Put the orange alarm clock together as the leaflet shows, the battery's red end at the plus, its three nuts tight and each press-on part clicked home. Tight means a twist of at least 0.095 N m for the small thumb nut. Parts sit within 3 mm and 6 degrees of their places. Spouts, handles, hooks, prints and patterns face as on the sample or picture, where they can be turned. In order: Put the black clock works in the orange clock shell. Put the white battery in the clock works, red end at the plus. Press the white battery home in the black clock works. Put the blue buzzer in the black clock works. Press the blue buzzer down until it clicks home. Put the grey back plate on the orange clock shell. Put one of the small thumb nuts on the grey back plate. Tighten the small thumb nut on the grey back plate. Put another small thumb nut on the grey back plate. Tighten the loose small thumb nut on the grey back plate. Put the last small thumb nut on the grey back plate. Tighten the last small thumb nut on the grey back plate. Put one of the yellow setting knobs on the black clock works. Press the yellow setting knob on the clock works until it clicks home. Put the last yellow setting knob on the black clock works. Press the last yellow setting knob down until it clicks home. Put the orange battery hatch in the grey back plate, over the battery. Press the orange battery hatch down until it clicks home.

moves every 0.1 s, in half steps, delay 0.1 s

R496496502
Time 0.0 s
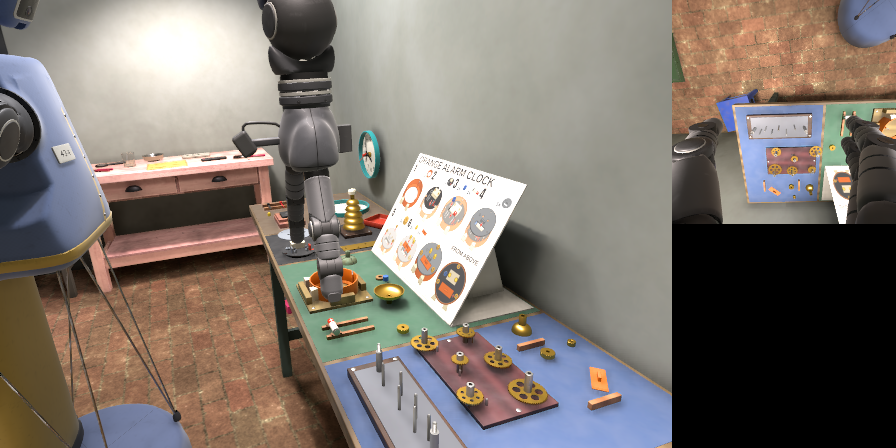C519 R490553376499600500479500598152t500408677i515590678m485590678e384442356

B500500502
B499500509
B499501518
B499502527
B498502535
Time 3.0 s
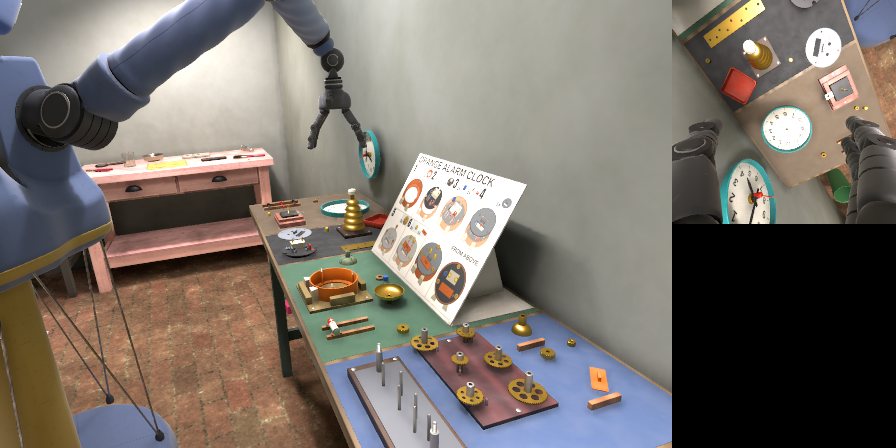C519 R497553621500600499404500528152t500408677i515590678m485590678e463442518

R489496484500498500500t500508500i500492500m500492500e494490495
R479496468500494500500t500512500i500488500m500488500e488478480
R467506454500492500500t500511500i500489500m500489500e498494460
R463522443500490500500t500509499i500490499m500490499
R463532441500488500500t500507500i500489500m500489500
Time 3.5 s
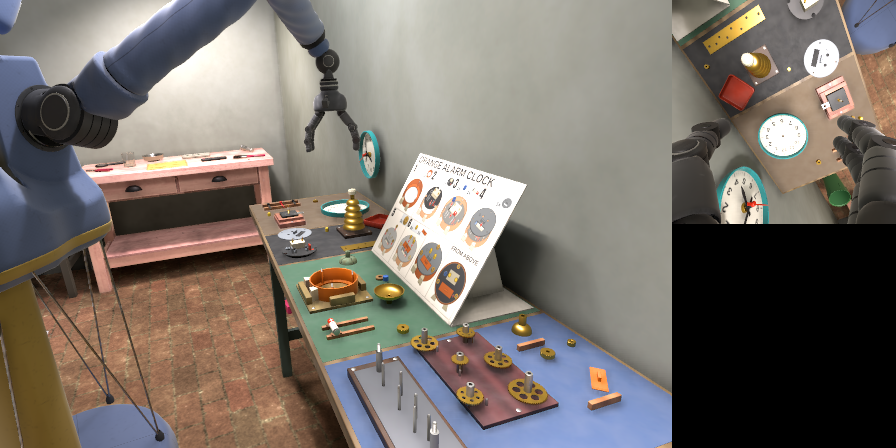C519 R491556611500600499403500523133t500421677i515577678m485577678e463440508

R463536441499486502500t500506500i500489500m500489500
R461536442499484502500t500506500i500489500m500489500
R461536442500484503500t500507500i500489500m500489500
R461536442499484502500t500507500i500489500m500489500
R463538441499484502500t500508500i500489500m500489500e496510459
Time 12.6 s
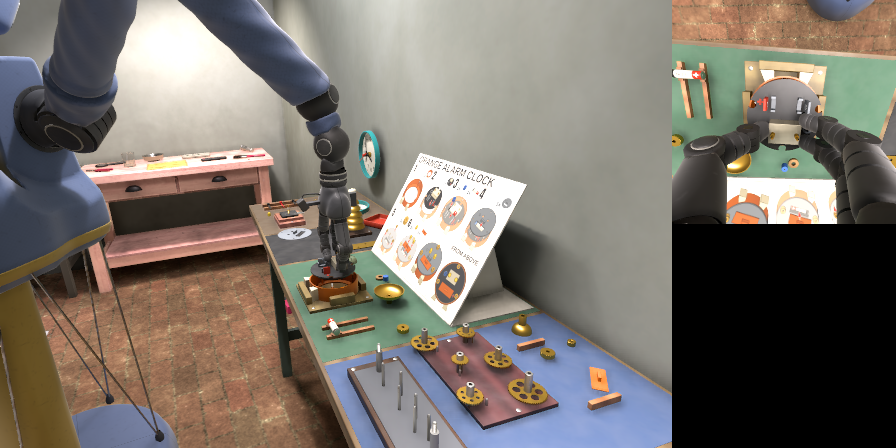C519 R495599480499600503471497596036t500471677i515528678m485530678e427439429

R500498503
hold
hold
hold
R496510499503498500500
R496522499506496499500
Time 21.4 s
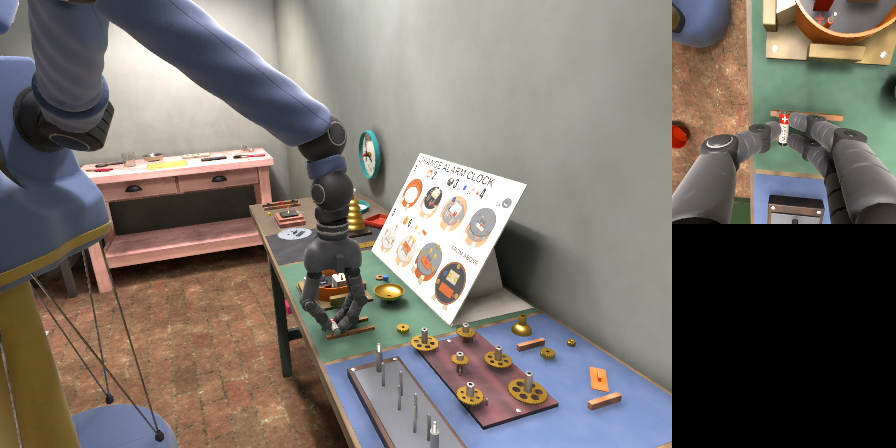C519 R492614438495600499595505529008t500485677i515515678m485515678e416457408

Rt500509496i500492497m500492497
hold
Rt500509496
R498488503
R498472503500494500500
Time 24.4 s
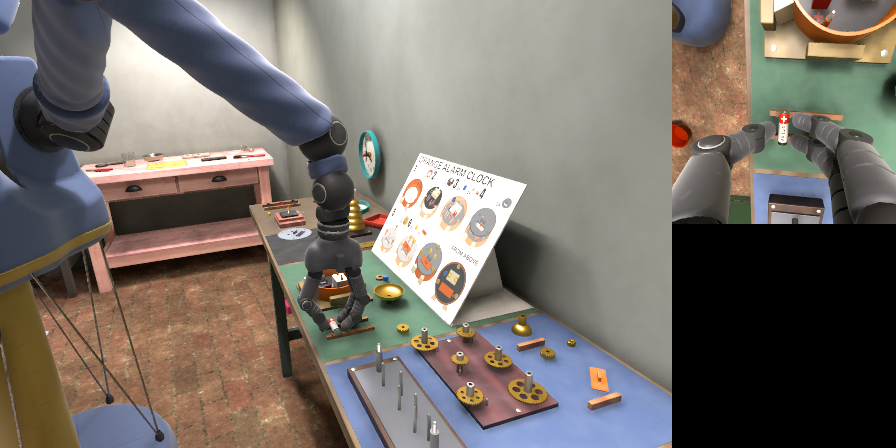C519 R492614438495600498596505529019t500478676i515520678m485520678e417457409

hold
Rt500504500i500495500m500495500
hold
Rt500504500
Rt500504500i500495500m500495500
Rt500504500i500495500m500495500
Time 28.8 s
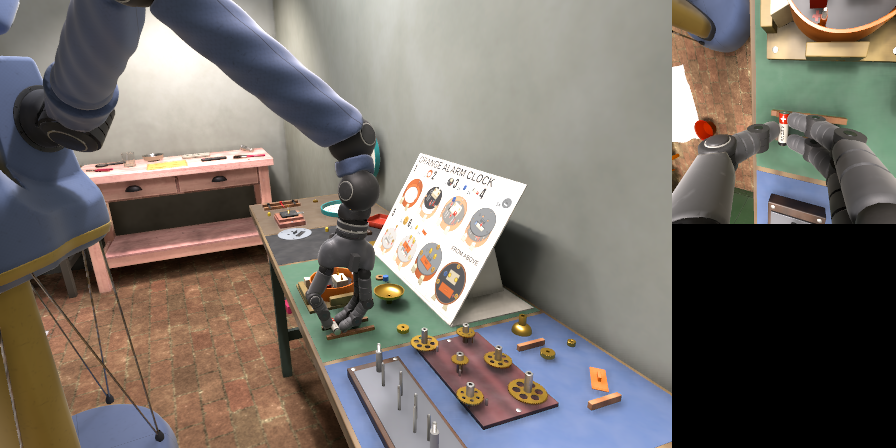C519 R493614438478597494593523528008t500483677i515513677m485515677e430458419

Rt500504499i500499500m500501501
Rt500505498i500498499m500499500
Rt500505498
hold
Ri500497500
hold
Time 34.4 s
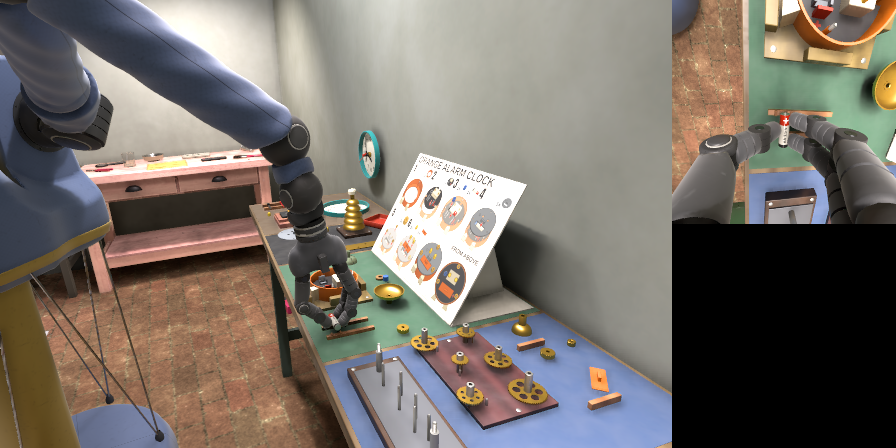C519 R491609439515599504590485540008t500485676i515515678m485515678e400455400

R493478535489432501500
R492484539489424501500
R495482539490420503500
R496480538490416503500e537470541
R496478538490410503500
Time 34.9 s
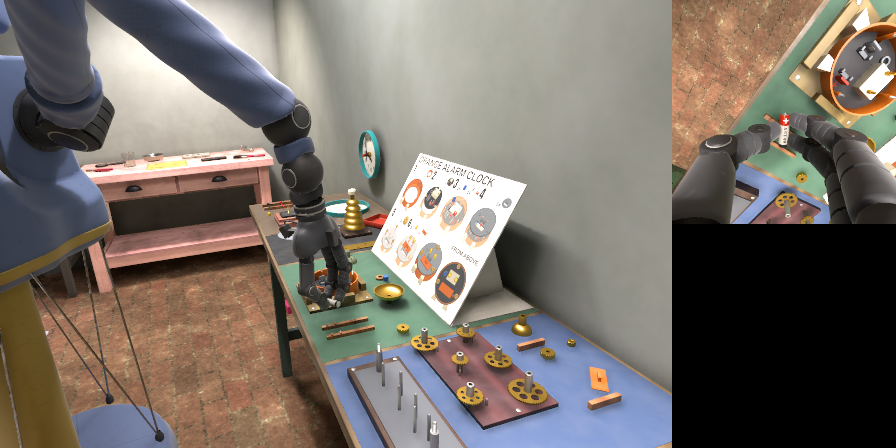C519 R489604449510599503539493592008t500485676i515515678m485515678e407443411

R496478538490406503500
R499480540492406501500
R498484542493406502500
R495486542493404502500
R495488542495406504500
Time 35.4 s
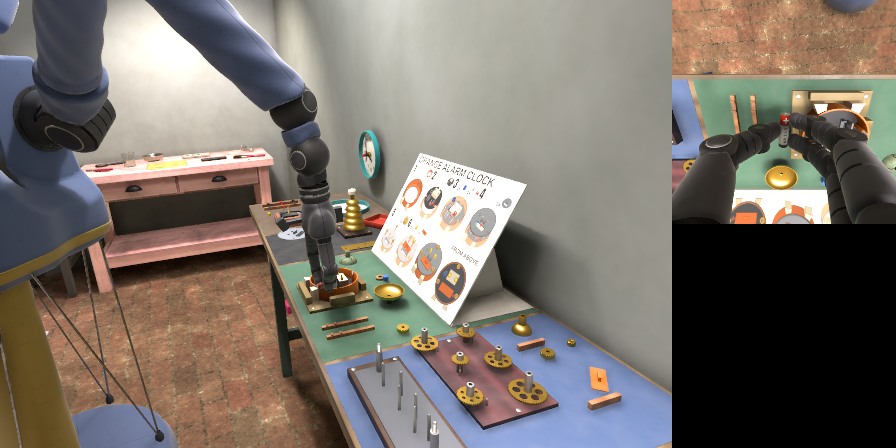C519 R489600460505600501450501587008t500485676i515515678m485515678e416432426

R495490542496408505500
R495490542496408505500e536486548
R494492541498412503500
R494492541499416504500
R495496542499422504500
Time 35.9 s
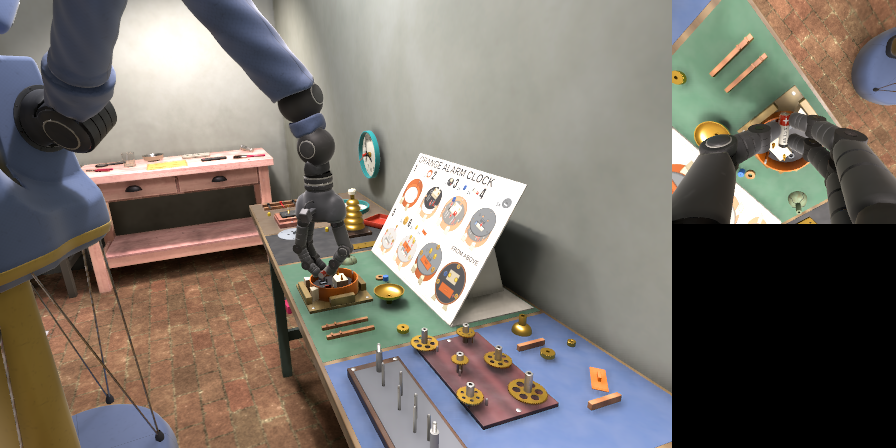C519 R487598470500600500404500526008t500485676i515515678m485515678e424425441

R495502539500430503500
R494510531502442504500
R494516521502454504500
R497512510502476501500
R498502503501494498500
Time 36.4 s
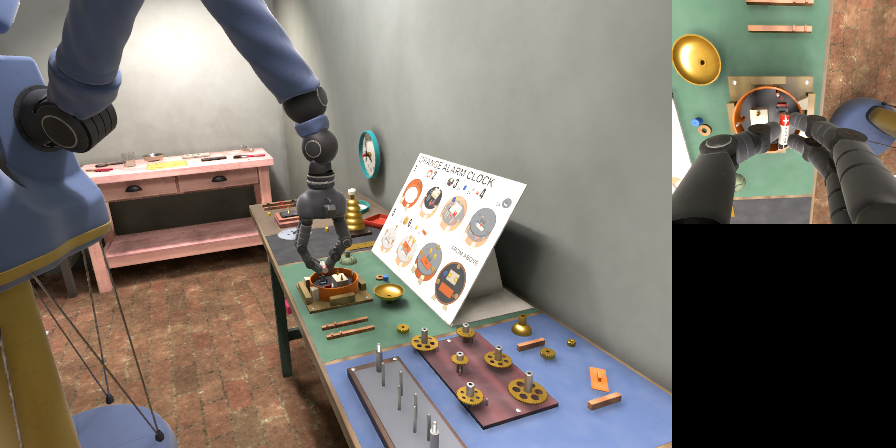C519 R486601478496600499404496471008t500485676i515515678m485515678e430425449

R497496500
hold
R498496499500500500500
hold
R500502500
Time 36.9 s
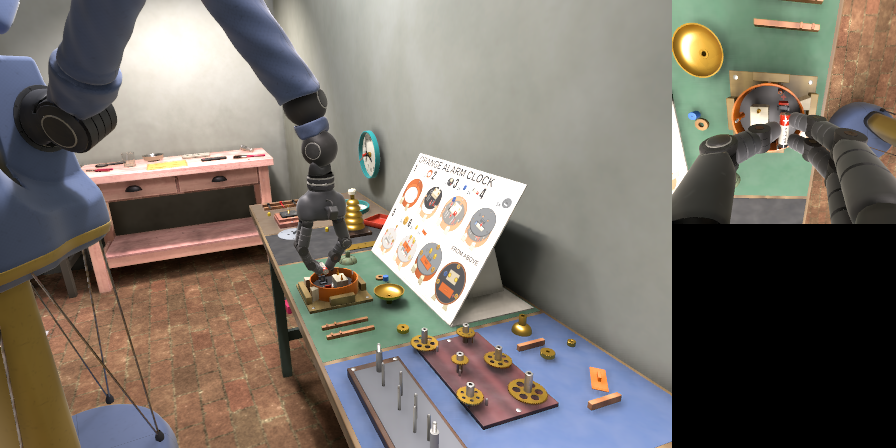C519 R486601478496600499405496470008t500485676i515515678m485515678e430425449

R500512500
R498520499
R497522500498498499500
R499518502
R499512502
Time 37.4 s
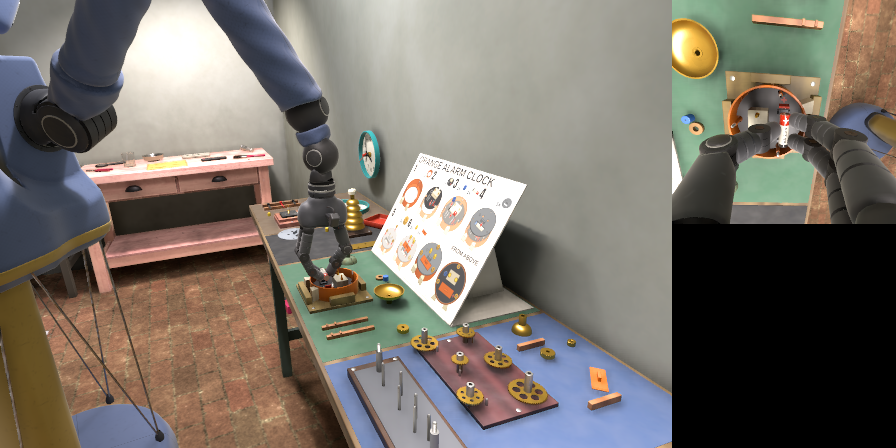C519 R487607478497600498405496469008t500485676i515515678m485515678e434428449

R497508500
hold
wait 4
R498498499
hold
hold
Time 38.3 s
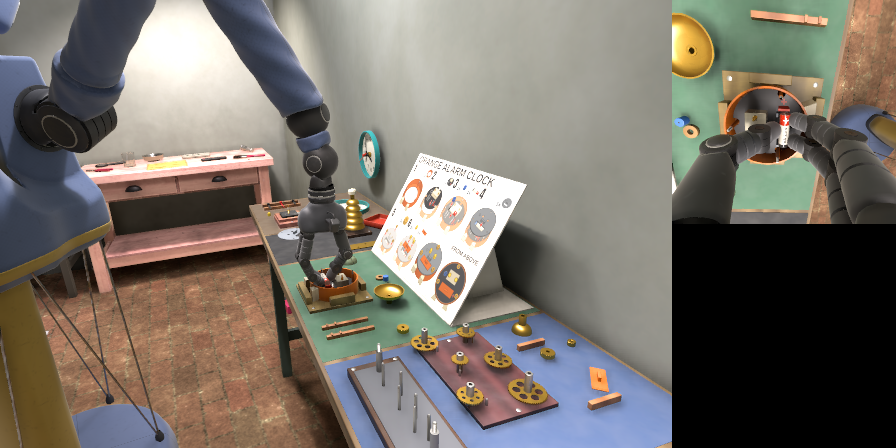C519 R487608478497600498405496469007t500485676i515515678m485515678e434429449

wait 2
R498500499t500508497i500492497m500492497
R498504499
R499504502
R499504502
R499498502
hold
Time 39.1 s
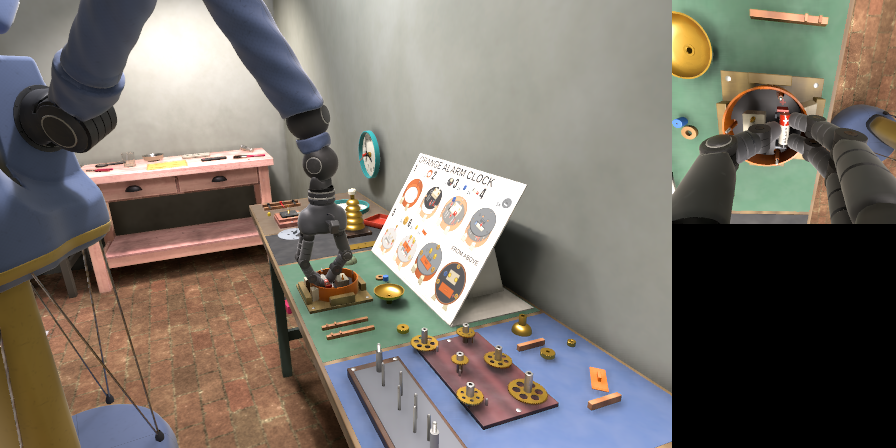C519 R486609478497600498405496469007t500485676i515514678m485515678e435429449

hold
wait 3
Rt500504499i500496499m500496499
R500496500t500499500i500499500m500499500
Rt500498500i500502500m500501500
Rt500497500i500502500m500502500
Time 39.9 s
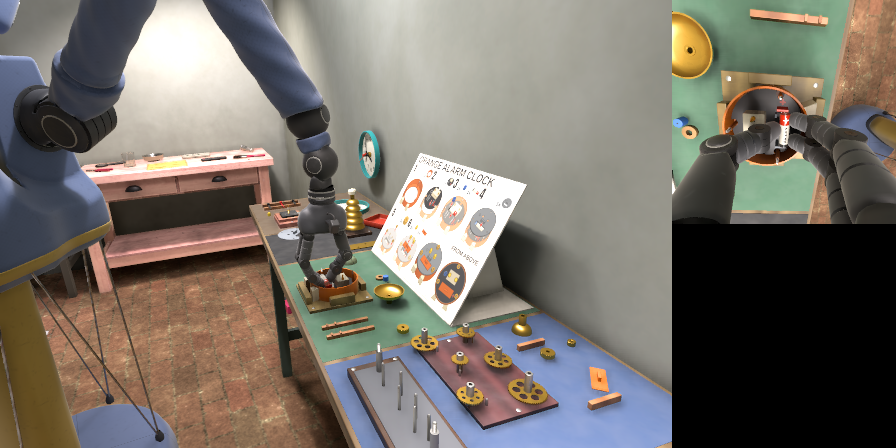C519 R487609478497600498405496469009t500485676i515516678m485516679e435429449

hold
hold
R499496502i500501500
R499492502502500497500t500497501m500500499
R499490502t500496501i500501500m500500499
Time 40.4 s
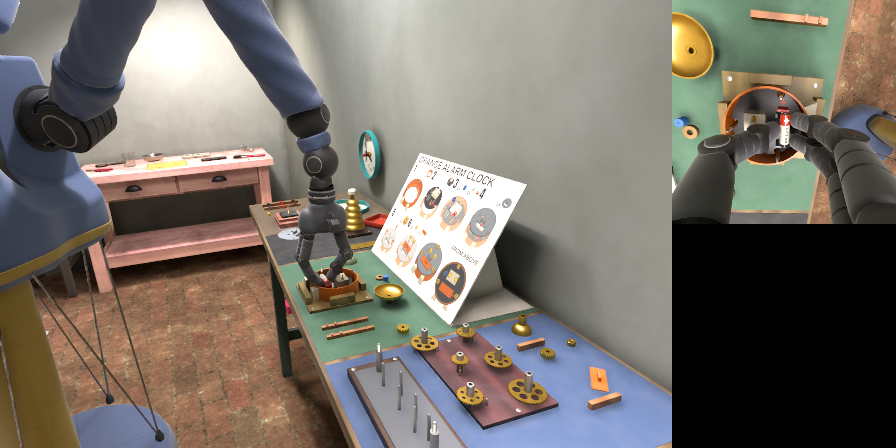C519 R487608478498600499405497469011t500484676i515517678m485518678e434429448

R497486500501500496500
R496488502501500496500t500499500i500499500
Ri500499500
hold
hold
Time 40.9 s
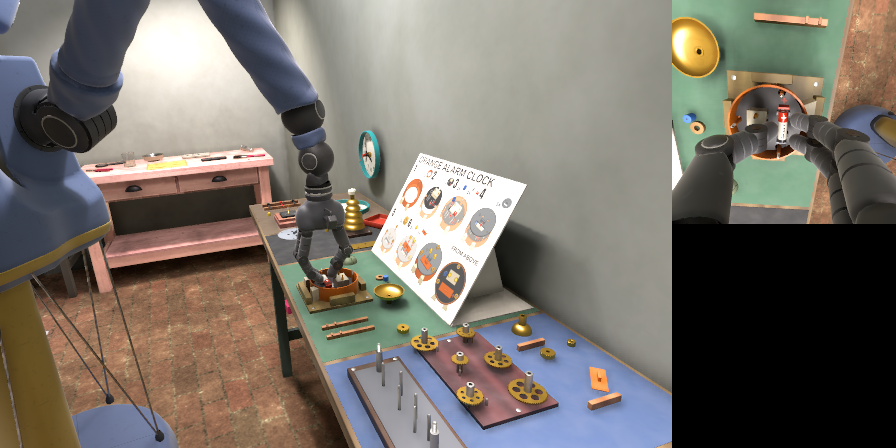C519 R487606478500600500405500469014t500481676i515517678m485518678e432427447

R500498500t500505500i500495500m500496500
R502498501
R500498503i500495500m500496500
Rt500505500i500495500m500496500
R499500502t500505500i500495500m500496500
R499504502i500495500m500496500
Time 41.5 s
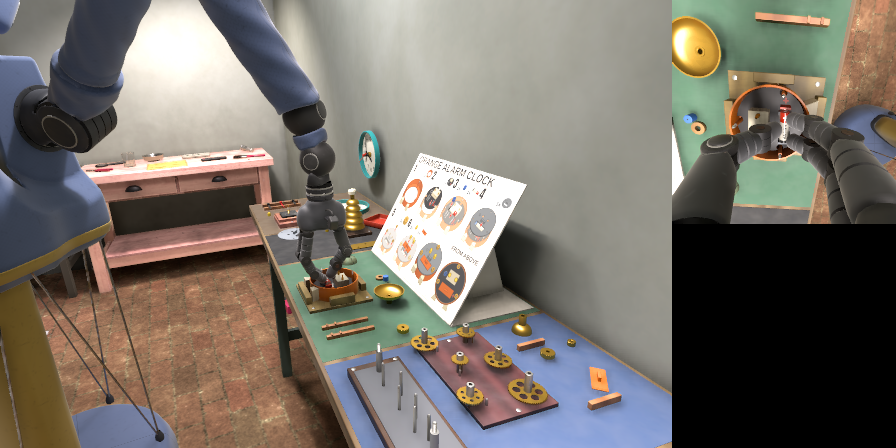C519 R487607478500600500405500469002t500488676i515511678m485513678e432428448

R497508500t500503500i500499500m500496500
R497508500t500501500i500499499m500501500
R499510502t500504498i500495498m500497499
R499512502
R499514502
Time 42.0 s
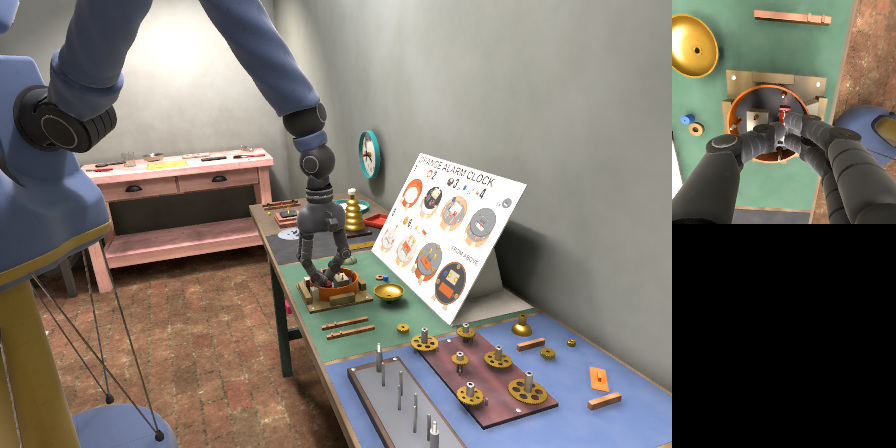C519 R487609478500600500405500469000t500491676i515509678m485511678e434429448

R499514502i500496499
R500518500
R502522501
R502526501
R502530501
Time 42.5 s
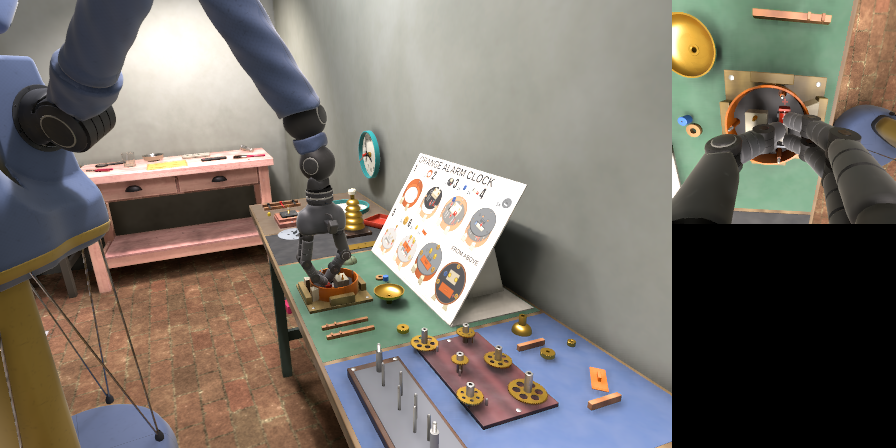C519 R487609478500600500405500469000t500490676i515508677m485510677e435430448

R502500501
hold
R499502502
hold
hold
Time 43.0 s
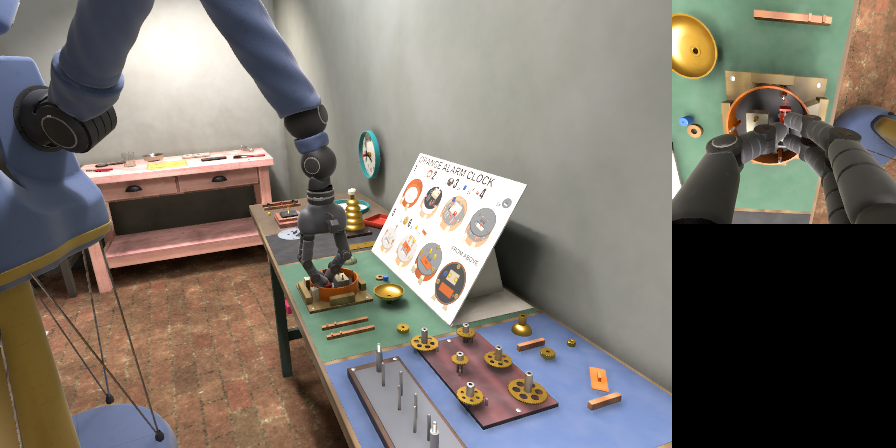C519 R487609478499600500405499469000t500492675i515509678m485510678e434429448

hold
R499488502
R499474502
R499460502
R497454500t500503499i500497498m500498499
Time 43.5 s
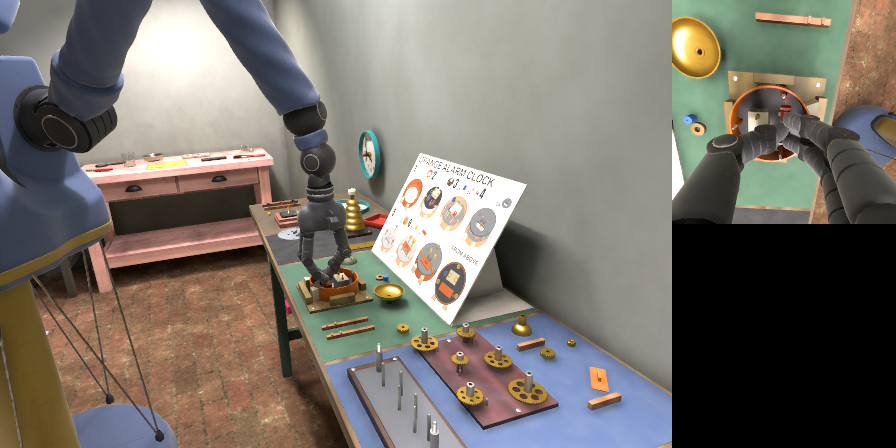C519 R487605478500600500405500469000t500493675i515507678m485509677e430426448

R496468502i500496498
Rt500504499m500497499
Rt500504499i500495499m500497499
Rt500505498i500495498
Rt500503499i500496499
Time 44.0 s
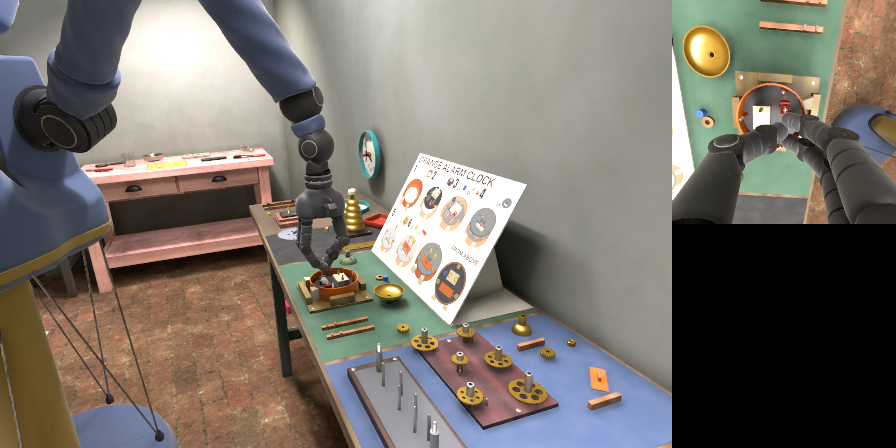C519 R487600478500600500405500469000t500494675i515506677m485508677e428423448

Rt500499500i500499499m500501500
hold
hold
R498498499t500501500i500498500
hold
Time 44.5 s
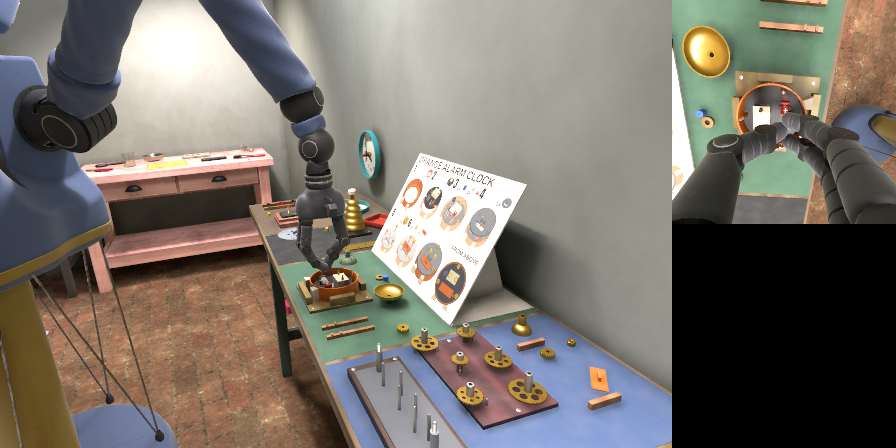C519 R487600478500600500405500469000t500493675i515507678m485509677e428423448

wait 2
Rt500497502i500503501m500504502
Rt500482507i500514505m500522507
Rt500448509i500543508m500540508
Rt500429502i500571502m500567502
Rt500436495m500552498
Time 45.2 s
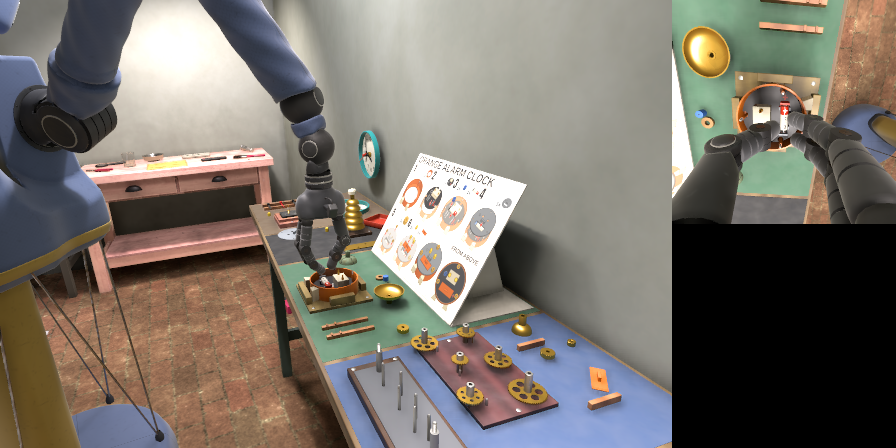C519 R487600478500600500405500469049t500462685i515531685m485536685e428423448

hold
Rt500482494i500523493m500522493
hold
Rt500496499m500511497
R499490502t500506499i500494499m500494499
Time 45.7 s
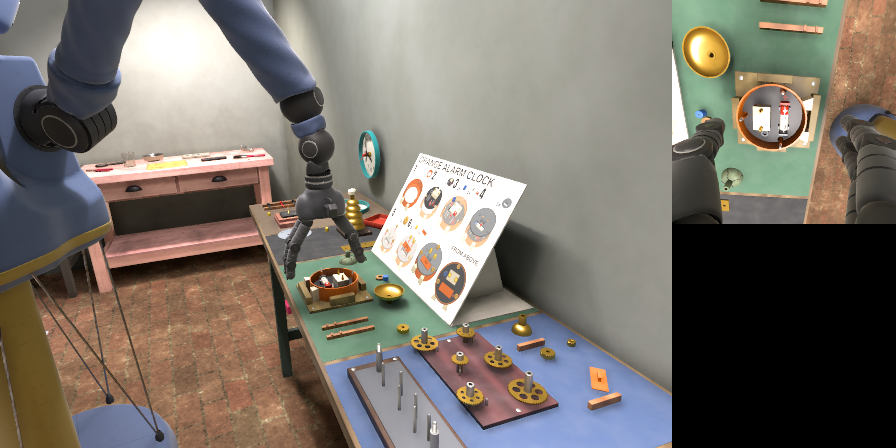C519 R487600478500600500405500469152t500409677i515588679m485588679e428423448

R500480503502498501500t500511500i500489500m500488500
R506478505502494501500i500489500
R515484507500492503500t500510499i500490499m500490499
R520492510502490504500t500508499i500489499m500489499
R521500512502488504500t500507500i500489500m500489500
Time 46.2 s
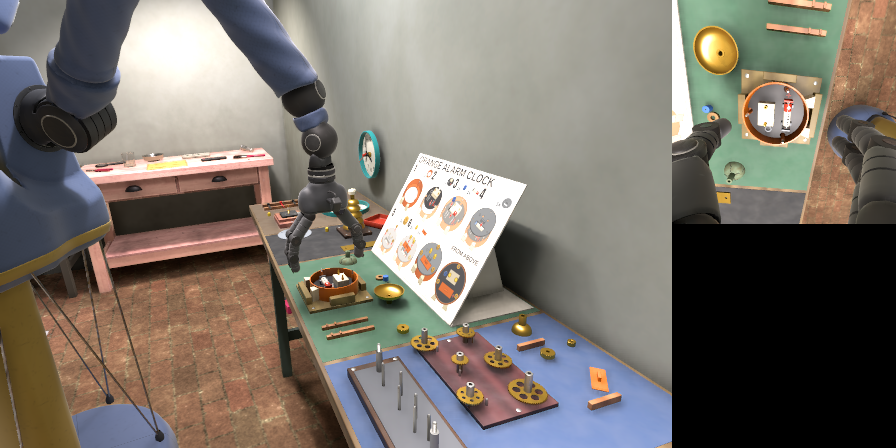C519 R490596480498600501406498465129t500422677i515574678m485574678e428422450

R521502512500490503500t500506500i500488500m500488500
R520504510502490501500t500507500i500487500m500487500
R521502509503488502500t500508500i500488500m500488500
R520502510502488504500t500508500i500488500m500488500
R521502512502488504500t500509500i500488499m500488498
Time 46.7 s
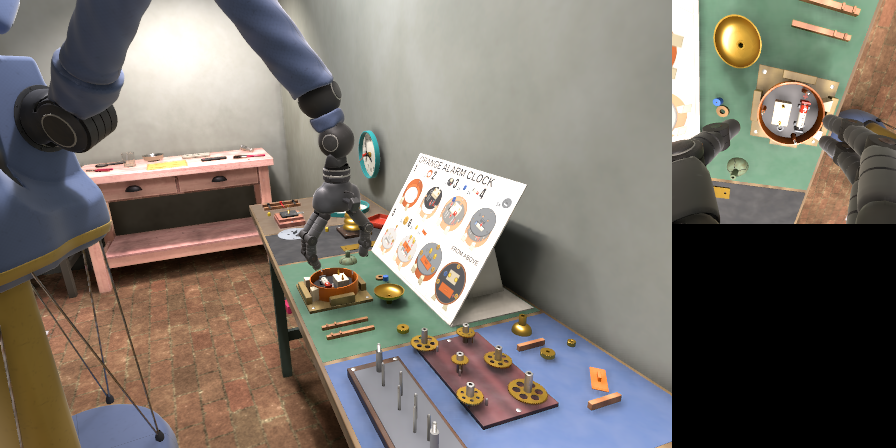C519 R496598482494600502411496454100t500433677i515556678m485556678e434425454

R521502512503486502500t500509500i500488494m500488494
R521500509503486502500t500510500i500488489m500488489
R521500509503486502500t500510500i500487484m500487485
R523498510503486502500t500510500i500489488m500489488
R523498510505486504500t500511492i500490493m500490493
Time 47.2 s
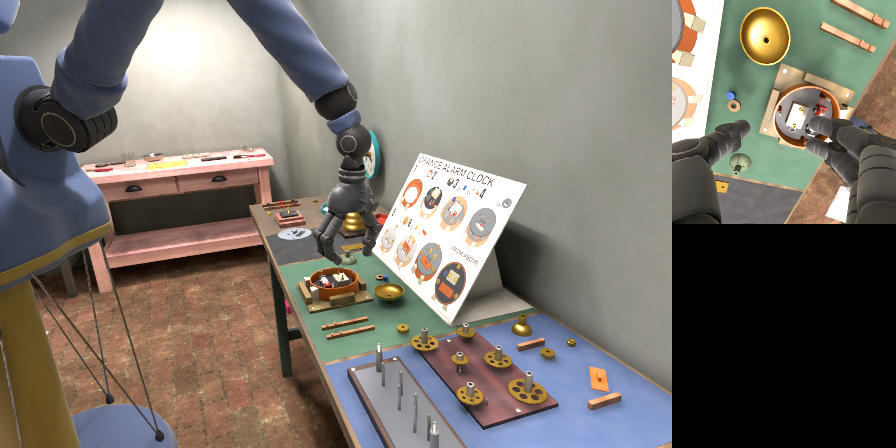C519 R502599485490599504418494443066t500447677i515536665m485535665e439428457

R523496510505488504500t500512487i500490498m500491498
R521496509502486504500t500512483i500489499m500488499
R521498509503486502500t500512488i500487499m500487499
R524500508503486502500t500509494i500494500m500494500
R522500507505486504500t500507498i500495500m500495500
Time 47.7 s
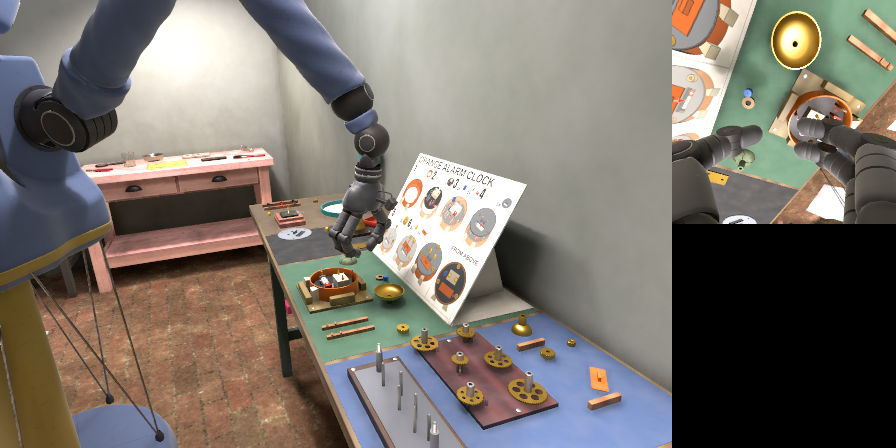C519 R509599488486599505427493432031t500467659i515520660m485519660e444431462

R521502509505486504500t500505500i500497500m500497500
R521504509503488502500t500505500i500497500
R521504509503488502500t500507500
R519508508505486504500t500507500
R517510508505486504500t500506500
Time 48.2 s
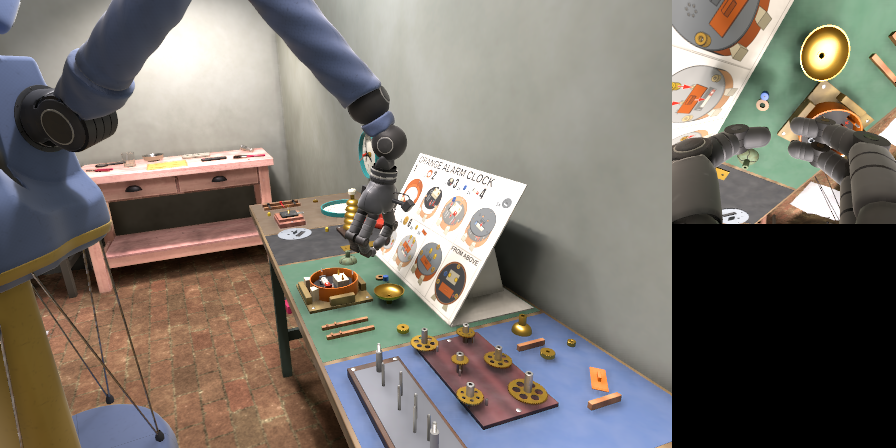C519 R516601491481598507437493423018t500476659i515516660m485516660e450435466

R518512506504488501500t500505500
R515514507504490501500t500501500i500499500m500499500
R512516504504490501500t500502498i500497499m500497499
R509518505503490502500t500501500i500499500m500499500
R506520502503490502500t500504499i500498499m500498499
